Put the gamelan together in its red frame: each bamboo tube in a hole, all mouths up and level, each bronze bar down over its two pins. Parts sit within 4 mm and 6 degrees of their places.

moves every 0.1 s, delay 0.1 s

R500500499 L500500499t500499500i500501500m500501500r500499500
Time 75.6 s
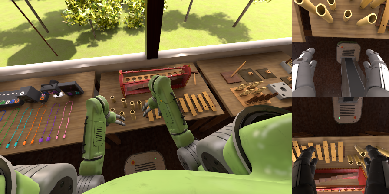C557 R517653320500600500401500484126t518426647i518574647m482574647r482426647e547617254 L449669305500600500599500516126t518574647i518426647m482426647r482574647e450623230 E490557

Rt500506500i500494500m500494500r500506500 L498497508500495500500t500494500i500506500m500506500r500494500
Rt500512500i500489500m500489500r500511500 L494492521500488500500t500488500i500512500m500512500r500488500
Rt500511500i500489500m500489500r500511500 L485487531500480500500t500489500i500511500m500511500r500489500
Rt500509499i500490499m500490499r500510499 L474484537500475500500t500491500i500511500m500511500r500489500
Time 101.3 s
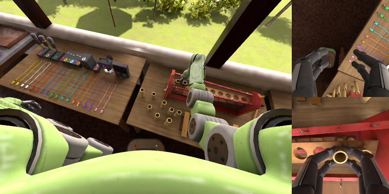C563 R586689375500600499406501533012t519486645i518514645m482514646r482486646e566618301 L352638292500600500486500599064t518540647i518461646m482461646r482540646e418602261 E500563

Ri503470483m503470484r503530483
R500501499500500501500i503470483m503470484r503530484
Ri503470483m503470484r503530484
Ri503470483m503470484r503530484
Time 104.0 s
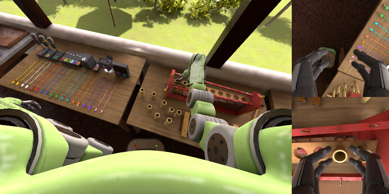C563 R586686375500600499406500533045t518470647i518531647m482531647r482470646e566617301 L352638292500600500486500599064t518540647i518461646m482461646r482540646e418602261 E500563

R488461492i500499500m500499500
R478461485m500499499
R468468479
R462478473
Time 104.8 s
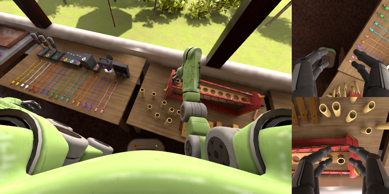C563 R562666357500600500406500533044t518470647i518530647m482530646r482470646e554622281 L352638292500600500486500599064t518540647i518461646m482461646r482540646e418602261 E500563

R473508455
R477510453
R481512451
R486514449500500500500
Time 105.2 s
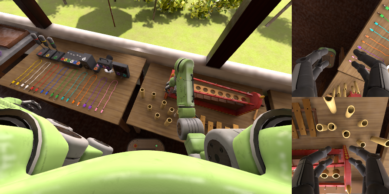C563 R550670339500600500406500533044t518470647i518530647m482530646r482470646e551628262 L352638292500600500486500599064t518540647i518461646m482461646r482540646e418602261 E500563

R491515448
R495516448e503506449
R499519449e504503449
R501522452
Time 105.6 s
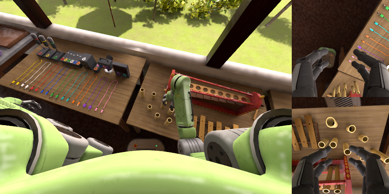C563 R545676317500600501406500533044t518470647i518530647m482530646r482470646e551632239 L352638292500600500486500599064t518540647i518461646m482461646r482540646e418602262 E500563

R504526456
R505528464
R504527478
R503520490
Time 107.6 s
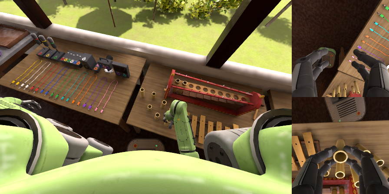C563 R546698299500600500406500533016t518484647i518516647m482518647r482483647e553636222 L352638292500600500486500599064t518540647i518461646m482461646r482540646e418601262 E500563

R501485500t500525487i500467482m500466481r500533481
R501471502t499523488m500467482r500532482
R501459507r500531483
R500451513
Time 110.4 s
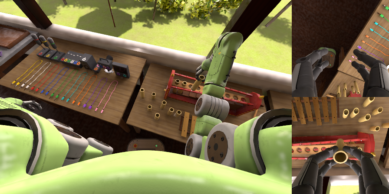C563 R596642357500600500406500533011t519488646i518514646m482515646r482486645e569602291 L352639292500600500486500599064t518540647i518461646m482461646r482540646e418603262 E500563

R514523538i501469483m501468483r501530484e513498532
R510530526i501469483m501468483r501530484
R504532511501500500500i501469483m501468483r501531484
R501526501i501469483m501468483r501531484
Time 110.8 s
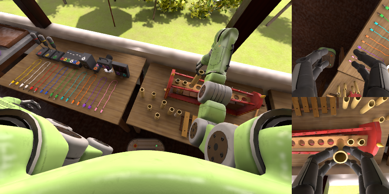C563 R600651369499600498406500533011t519488646i518514646m482515646r482486646e573602299 L352637292500600500486500599064t518540647i518461646m482461646r482540646e418601260 E500563

R500518498i502469483m502468483r502530484
R500517498i502469483m502468483r502530484
R500521499i502469483m502468483r502531484
R500526500i502469483m502468483r502531484
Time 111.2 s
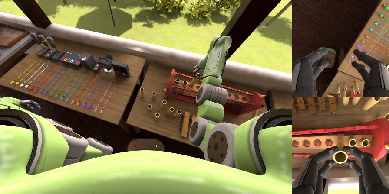C563 R600660370499600499406499533011t519488646i518514646m482515646r482486646e573607300 L352637292500600500486500599064t518540647i518461646m482461646r482540646e418601261 E500563

R501530500i502469482m502468483r502530484
R501531499i502469483m502468483r502530484
R500531498i502469483m502468483r502531484
R500531498i502469483m502468483r502531484
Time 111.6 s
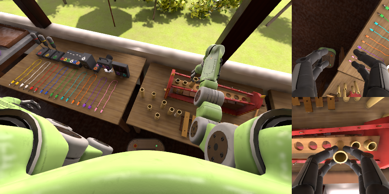C563 R600674370499600499406499533011t519488646i518514646m482515646r482486646e573613299 L352637292500600500486500599064t518540647i518461646m482461646r482540646e418601261 E500563

R500530498i502469482m502468483r502531484
R500526498t498522489i502469482m502468483r502530484
R501520499i502469483m502468483r502531484
R501511499i502469483m502468483r502531484
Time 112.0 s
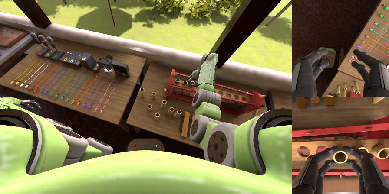C563 R600686370499600499406499533011t519487646i518514646m482515646r482486646e573616299 L352637292500600500486500599064t518540647i518461646m482461646r482540646e418601261 E500563

R500503499i502469483m502468483r502530484
Ri502469483m502468483r502530484
Ri502469483m502468483r502530484
Rt499517492i502475488m502475488r502524489
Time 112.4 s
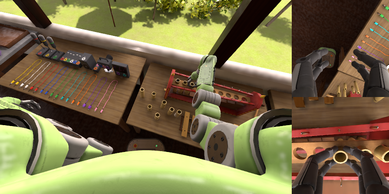C563 R600688370499600499406499533011t519488646i518514646m482515646r482486646e573616299 L352637292500600500486500599064t518540647i518461646m482461646r482540646e418601261 E500563

Rt499506498i501491497m501491497r501509497
Rt500499500i500501500m500501500r500499500
Rt500499500i500501500m500501500r500499500
Rt500499500i500501500m500501500r500499500
Rt500498500i500501500m500501500r500498500
Rt500494500i500505500m500505500r500495500
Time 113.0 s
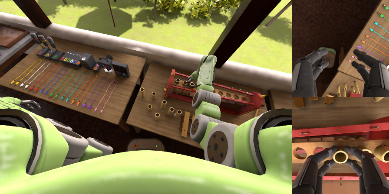C563 R600688370499600499406499533016t519485646i518517646m482518647r482483646e573616299 L352637292500600500486500599064t518540647i518461646m482461646r482540646e418601261 E500563

Rt499487500i500511500m500511500r500489500
Ri500511500r500490500
Rt499495500i500506500m500505500r500495500
Ri500501500
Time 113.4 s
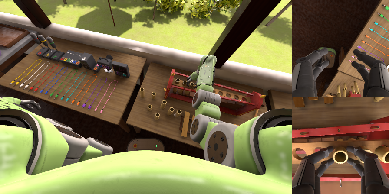C563 R600688370499600499406499533038t519472646i518527646m482527647r482473646e573616299 L352637292500600500486500599064t518540647i518461646m482461646r482540646e418601261 E500563

Rm500499500
R501498499
R502496499
R501492499
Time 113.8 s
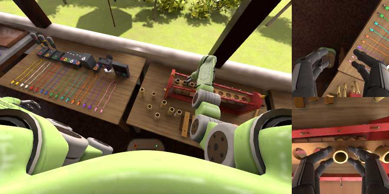C563 R600688370499600499406499533038t518473646i518527646m482527647r482473646e573616299 L352637292500600500486500599064t518540647i518461646m482461646r482540646e418601261 E500563

R498483499500496500500
R495475501500491500500
R489475502500482500500
R483479504500474500500
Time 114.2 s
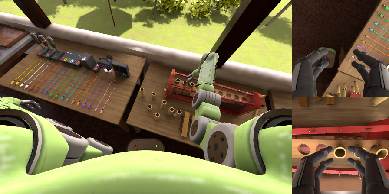C563 R599680371499600499403499524038t518473646i518527646m482527647r482473646e571614299 L352637292500600500486500599064t518540647i518461646m482461646r482540646e418601261 E500563

R481485505500470501500
R481488506500470500500
R481492506500470500500
R481495505500470500500
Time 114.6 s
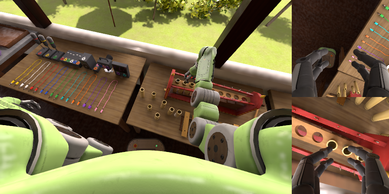C563 R591674373500600499402500480038t518473646i518527646m482527647r482473646e568611300 L352637292500600500486500599064t518540647i518461646m482461646r482540646e418601261 E500563

R482498505500470500500
R482501505500470500500
R481503505501470501500
R481505505501470501500
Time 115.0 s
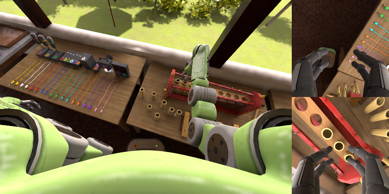C563 R582673376500600499421500438038t518473646i518527646m482527647r482473646e564610302 L352637292500600500486500599064t518540647i518461646m482461646r482540646e418601261 E500563

R482509505501470500500
R482510505501471500500
R485513504500475500500
R489514502500482500500
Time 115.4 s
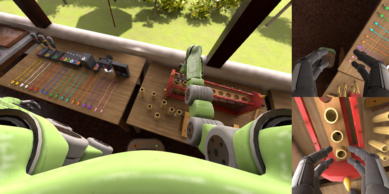C563 R574677379500600500455500410038t518473646i518527646m482527647r482473646e561610303 L352637292500600500486500599064t518540647i518461646m482461646r482540646e418601261 E500563

R494509501501490500500
hold
hold
hold
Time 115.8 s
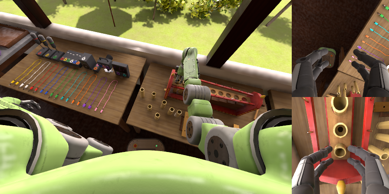C563 R572681380500600500468500405038t518473646i518527646m482527647r482473646e560611303 L352637292500600500486500599064t518540647i518461646m482461646r482540646e418601261 E500563

hold
hold
R501498499
hold
hold
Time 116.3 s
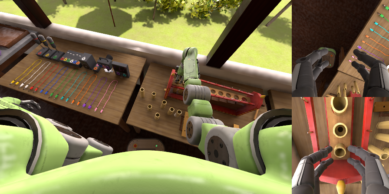C563 R572681380500600500467500405038t518473646i518527646m482527647r482473646e560611303 L352637292500600500486500599064t518540647i518461646m482461646r482540646e418601261 E500563

hold
R501507499t500505500i500496500m500495500r500505500
R500514500
R500515500t500505500i500496500m500495500r500505500
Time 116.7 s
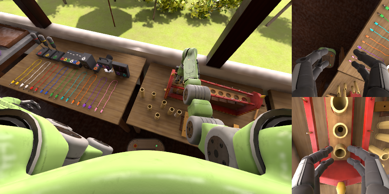C563 R572684380500600500467500406031t518477646i518524646m482524647r482476646e560611304 L352637292500600500486500599064t518540647i518461646m482461646r482540646e418601261 E500563

R500512500t500505500i500496500m500495500r500505500
R500507499t500505500i500496500m500495500r500505500
Rt500505500i500496500m500495500r500505500
Rt500505500i500496500m500495500r500505500
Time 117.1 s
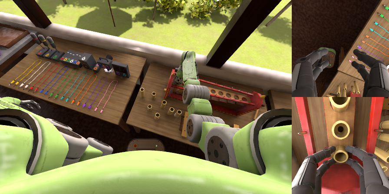C563 R572687380500600500467500406021t518482647i518520646m482518647r482482646e560612304 L352637292500600500486500599064t518540647i518461646m482461646r482540646e418601261 E500563

Rt500499500i500496500m500499500r500505500
Rt500499500i500501500r500505500
Rt500506498i500494498m500493497r500505498
Rt500515495i500482493m500480492r500517492
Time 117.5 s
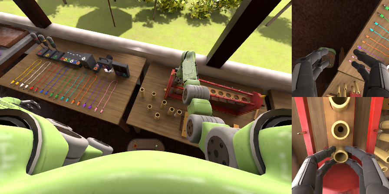C563 R572687380500600500467500406020t518483647i518519647m482517647r482485647e560612304 L352637292500600500486500599064t518540647i518461646m482461646r482540646e418601261 E500563

R501497499t500518492i500475489m500474488r500523488
R501486499
R501473499m500477490
R501460499r500521490
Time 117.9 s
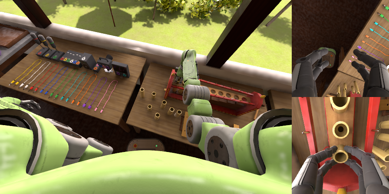C563 R572682380500600500467500406015t519486646i518517646m482515646r482487645e560611303 L352637292500600500486500599064t518540647i518461646m482461646r482540646e418601261 E500563

R501452499t499518492i500474488m500474488r500524488
R501447499t499520490i500471485m500471485r500527486
R501447498t499522489i500468483m500469483r500530484
R501446499
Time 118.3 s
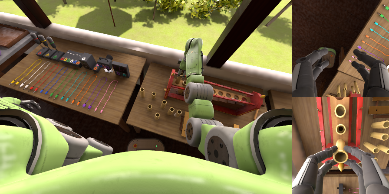C563 R572660380500600501467501406014t519486646i518516646m482514646r482487645e560604303 L352637292500600500486500599064t518540647i518461646m482461646r482540646e418601261 E500563

R501448499i500469483
R500454496
R498463490
R495471479
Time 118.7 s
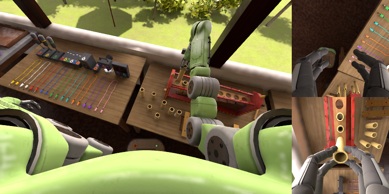C563 R571641378500600501467501406014t519486646i518516646m482514646r482487645e560594303 L352637292500600500486500599064t518540647i518461646m482461646r482540646e418601261 E500563

R492479470
R492487470
R494493476
R498497486
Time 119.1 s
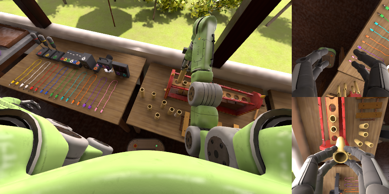C563 R568634368500600501467501406014t519486646i518516646m482514646r482487645e558593293 L352637292500600500486500599064t518540647i518461646m482461646r482540646e418601261 E500563

hold
hold
hold
hold
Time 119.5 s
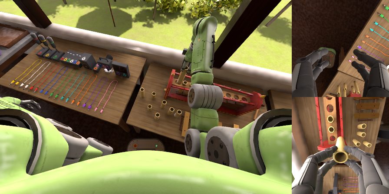C563 R567634366500600500467500406014t519486646i518516646m482514646r482487645e557593292 L352637292500600500486500599064t518540647i518461646m482461646r482540646e418601261 E500563

hold
R500500497
R500500497
hold
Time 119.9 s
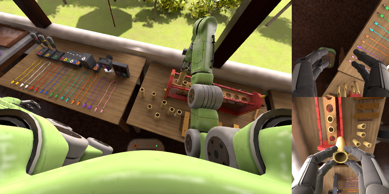C563 R567634366500600500467500406014t519486646i518516646m482514646r482487645e557593292 L352637292500600500486500599064t518540647i518461646m482461646r482540646e418601261 E500563

hold
R505504509500500501500i501468483m501469484r501529485e503497509
R508510520
R510518527501500502500
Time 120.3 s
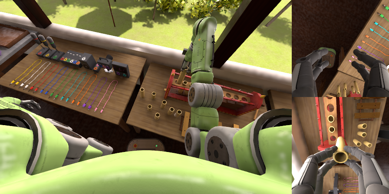C563 R569637371500600500467500406014t519486646i518516646m482514646r482487645e559593297 L352637292500600500486500599064t518540647i518461646m482461646r482540646e418601262 E500563

R511525529501500502500i501469483m501470483r501529484
R509527521i501469483m501470483r501529484
R505525510502500501500i501469482m501470483r501529484
R502521502i501469482m501470483r501529484
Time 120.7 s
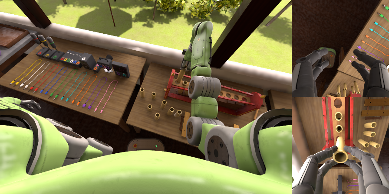C563 R572648379497600500467499405014t519486646i518516646m482514646r482487645e561597303 L352637291500600500486500599064t518540647i518461646m482461646r482540646e418601260 E500563

R501517499i501469483m501470484r501529484
R500520498i501469483m501470483r501529484
R501526499i501469483m501470483r501529484
R501532499500500500500i501469483m501470484r502529485
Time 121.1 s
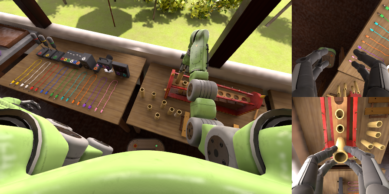C563 R572657380497600501467500406013t519486646i518516646m482514646r482487645e561602304 L352637292500600500486500599064t518540647i518461646m482461646r482540646e418601261 E500563

R501534499i502469483m502470484r502529485
R501535499i502469483m502470484r502529485
R501535499i502469483m502470484r502529485
R501534498i502469483m502470484r502529485
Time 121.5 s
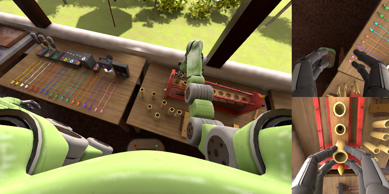C563 R572673380497600500467499406013t519486646i518516646m482514646r482487645e561609303 L352637292500600500486500599064t518540647i518461646m482461646r482540646e418601261 E500563

R500534498i502469483m502470484r502529485
R501530499i502469483m502470484r502529484
R501524499i502469483m502470484r502529484
R501513499i502469483m502470484r502529485
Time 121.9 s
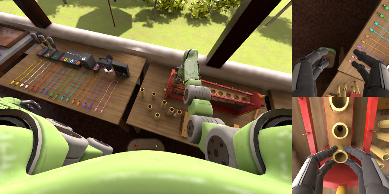C563 R572687380497600500467499406013t519486646i518516646m482514646r482487645e561613304 L352637292500600500486500599064t518540647i518461646m482461646r482540646e418601261 E500563

Ri502469483m502470484r502529485
R500499498i502469483m502470484r502529485
Rt498522489i502469483m502470484r502529485
Rt499517492i502476488m502477489r502523489
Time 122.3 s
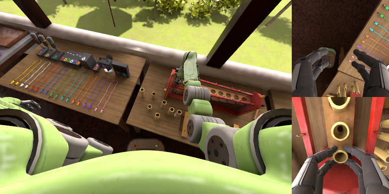C563 R572688380497600501467500406013t519486646i518516646m482514646r482487645e561614303 L352637292500600500486500599064t518540647i518461646m482461646r482540646e418601261 E500563

Rt499506498i501491497m501492497r501508497
Rt500499500i500501500m500501500r500499500
Rt500499500i500501500r500499500
Rt500499500i500501500m500501500r500499500
